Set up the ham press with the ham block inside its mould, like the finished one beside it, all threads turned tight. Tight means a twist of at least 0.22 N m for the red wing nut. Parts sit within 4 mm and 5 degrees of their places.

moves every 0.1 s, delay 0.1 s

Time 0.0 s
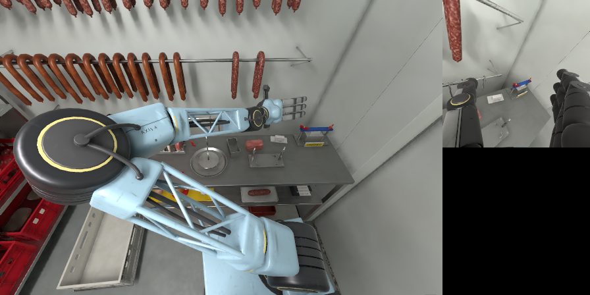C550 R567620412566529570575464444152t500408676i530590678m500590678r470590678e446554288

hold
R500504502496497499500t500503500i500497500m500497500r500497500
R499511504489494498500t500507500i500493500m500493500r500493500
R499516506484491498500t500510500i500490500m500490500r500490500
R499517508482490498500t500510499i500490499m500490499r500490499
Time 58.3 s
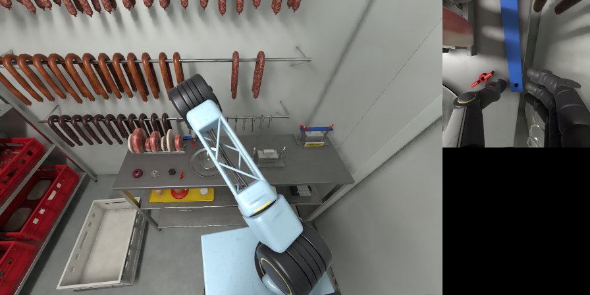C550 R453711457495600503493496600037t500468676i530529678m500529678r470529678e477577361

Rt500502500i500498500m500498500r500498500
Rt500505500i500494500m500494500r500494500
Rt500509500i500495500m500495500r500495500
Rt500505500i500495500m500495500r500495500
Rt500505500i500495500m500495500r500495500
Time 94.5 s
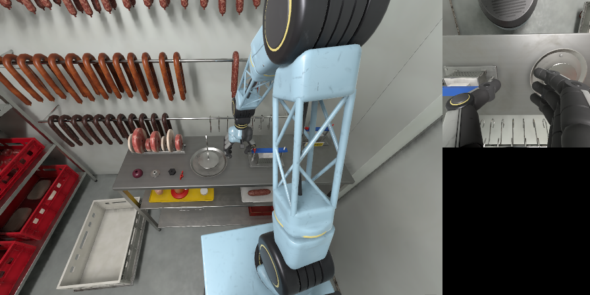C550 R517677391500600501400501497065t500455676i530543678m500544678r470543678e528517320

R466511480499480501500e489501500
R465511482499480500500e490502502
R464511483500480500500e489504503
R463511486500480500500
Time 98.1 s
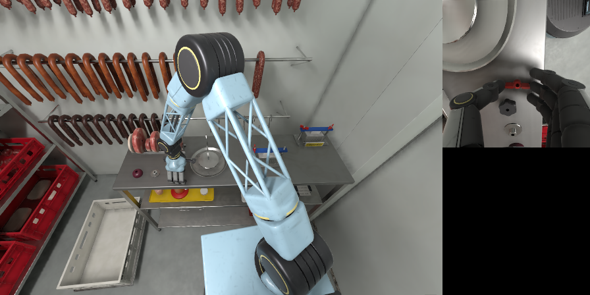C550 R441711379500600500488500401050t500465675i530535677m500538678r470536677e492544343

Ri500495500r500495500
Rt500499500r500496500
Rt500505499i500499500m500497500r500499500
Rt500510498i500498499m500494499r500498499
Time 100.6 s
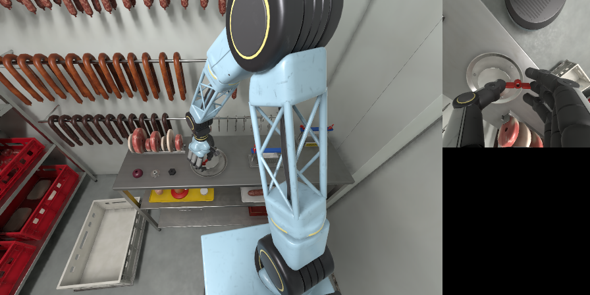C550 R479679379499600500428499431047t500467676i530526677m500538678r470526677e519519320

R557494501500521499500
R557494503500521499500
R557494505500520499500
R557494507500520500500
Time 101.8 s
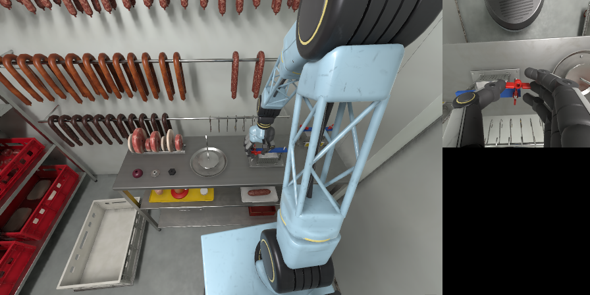C550 R550672392500600500401500515047t500468675i530524677m500538679r470525677e541515318

R553494522500521500500t500506499i500501500r500501500e508507517
R552494522500520500500t500504499i500502500m500491498r500502500
R553495522500520499500
R553497522501520499500t500503500r500502501
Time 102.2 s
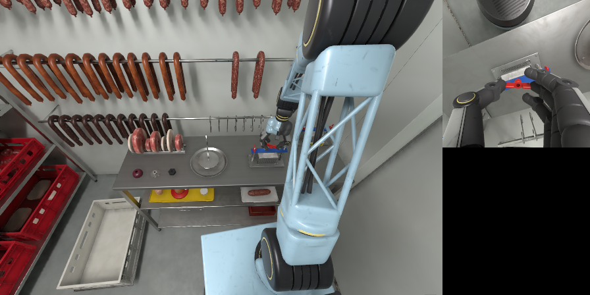C550 R568670400499600500408499540047t500468676i530525677m500538679r470526677e544518324

R550501522501520499500t500504499m500490498r500501500
R539509516500518499500t500506499m500489498
R525516510500514499500
R511513504t500507498r500499500
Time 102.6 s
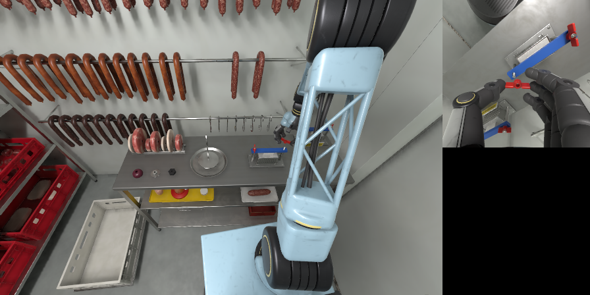C550 R588671408500600500422500563047t500466676i530526677m500537678r470527677e549523333

Ri500499500
R499500500501500500500
R499500500
hold
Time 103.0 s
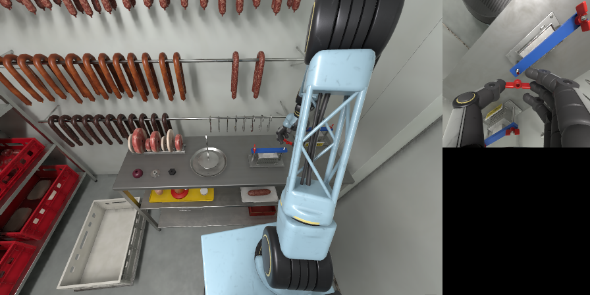C550 R591674410500600500427500568047t500467676i530525677m500537678r470526677e551525336

Rt500506499m500491499
hold
hold
hold
R495504494t500504499i500501500m500492498r500501500
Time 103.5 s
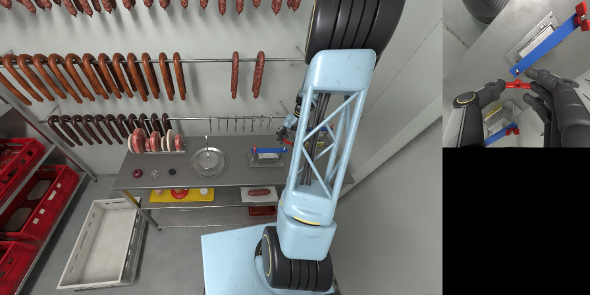C550 R591674409500600500427500568047t500467676i530525677m500538679r470526677e551525336

R491508489
R492509490
R497508496m500490498
R500507499t500506498
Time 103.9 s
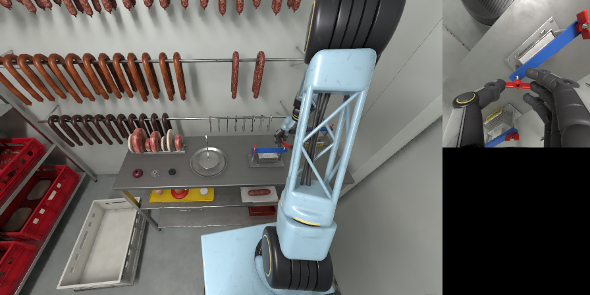C550 R588677407500600500427500568047t500467676i530526677m500537678r470527677e550525336

R500506500t500507498r500499500
R500505499i500499500m500490498
R500506500m500489498
hold
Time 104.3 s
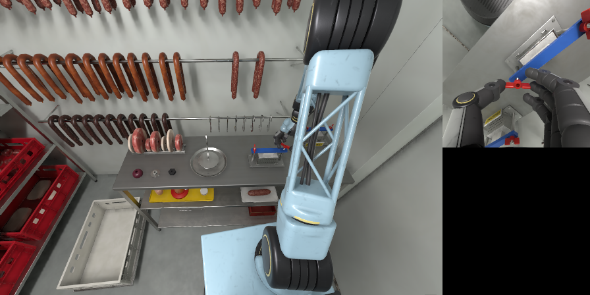C550 R588679406500600500427500568047t500467676i530525677m500537678r470526677e551525337

hold
hold
hold
hold
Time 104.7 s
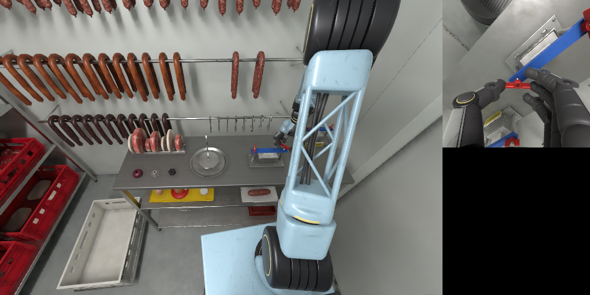C550 R588680406500600500427500568047t500467676i530525677m500537678r470526677e551526337

R500504499t500506499m500490498
R500508499t500505499m500492499
R500507500t500502500m500497500
Rt500499500m500501500
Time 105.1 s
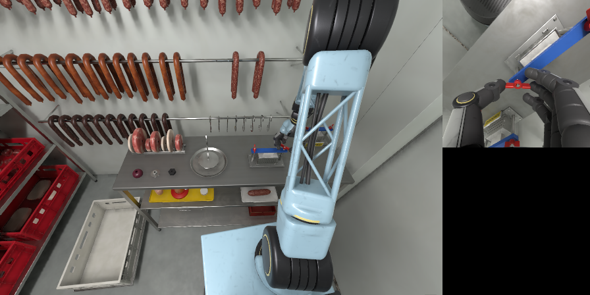C550 R588682406500600500427500568047t500467676i530525677m500538679r470526677e551526338

Ri500501500r500501500
Rt500499500i500502500m500501500r500502500
Rt500499500
Rt500497500i500504500m500503500r500504500
Rt500493500i500509501m500506500r500509501
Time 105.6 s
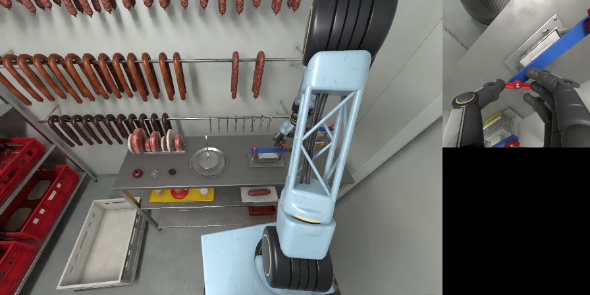C550 R588682406500600500427500568051t500465676i530527677m500540679r470528677e551527339

Rt500494500i500511501m500505500r500510501
Rm500502500
Ri500505500m500499499r500504500
Rm500498499
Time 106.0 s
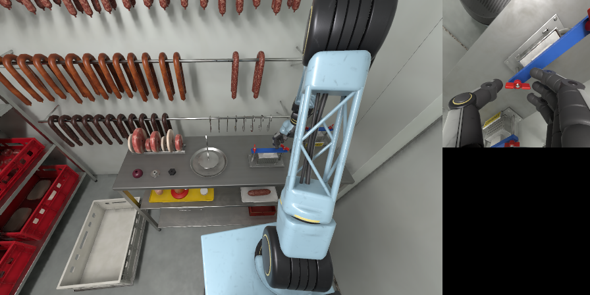C550 R588682406500600500427500568061t500459676i530537678m500544678r470538678e551527339

R500500501t500498500i500503500m500499500r500503500
R503499510t500495500i500505500m500503500r500505500
R506498519m500502500
R501498524m500501500
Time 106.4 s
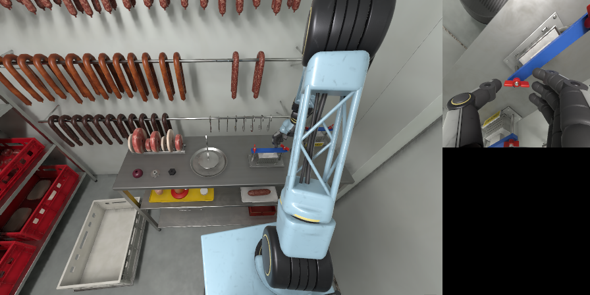C550 R589682409500600500427500568064t500457676i530541678m500544678r470541678e551527340

R494499521m500499500
R490499507
R489500492
R486499481e490491488
